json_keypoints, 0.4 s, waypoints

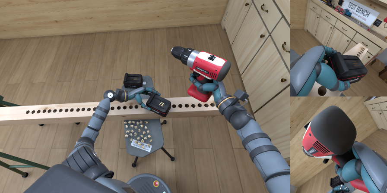R 536 165 1198, -29 94 -18, 96 29 0, 0, tips 14 41 119, 17 55 122, 5 46 121, -11 51 120, -27 64 109. L 438 295 959, 23 -85 -47, -97 -24 -4, 79, tips 18 -4 124, 21 -99 126, 3 -96 125, -13 -96 122, -28 -94 107. Camera 198 -4 1706, 27 41 -87, 72 -69 -10
{"right": {"points": [570.1, 52.3, 1220.5, 526.3, 162.3, 1198.4, 545.5, 168.1, 1198.4], "thumb": [13.9, 40.8, 119.0], "index": [16.8, 55.4, 121.6], "middle": [4.6, 46.1, 120.9], "ring": [-11.5, 50.8, 120.3], "little": [-27.3, 64.0, 108.5]}, "left": {"points": [410.4, 397.7, 1015.3, 389.5, 283.6, 956.9, 485.8, 307.1, 961.0], "thumb": [17.6, -3.6, 124.2], "index": [21.4, -99.4, 125.8], "middle": [3.2, -96.3, 125.0], "ring": [-13.3, -96.5, 121.5], "little": [-28.4, -94.0, 107.4]}}

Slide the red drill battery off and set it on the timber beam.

{"right": {"points": [569.4, 51.9, 1225.3, 525.6, 161.6, 1201.7, 544.8, 167.4, 1201.8], "thumb": [19.9, 69.5, 102.8], "index": [19.8, 39.2, 115.5], "middle": [4.8, 42.6, 118.8], "ring": [-11.3, 48.9, 119.5], "little": [-27.2, 63.2, 108.4]}, "left": {"points": [408.8, 398.9, 1017.7, 379.6, 282.9, 959.1, 492.3, 310.2, 963.7], "thumb": [15.3, 11.2, 123.1], "index": [20.7, -108.9, 122.9], "middle": [4.2, -106.3, 125.0], "ring": [-12.3, -106.8, 121.6], "little": [-28.3, -104.0, 102.4]}}
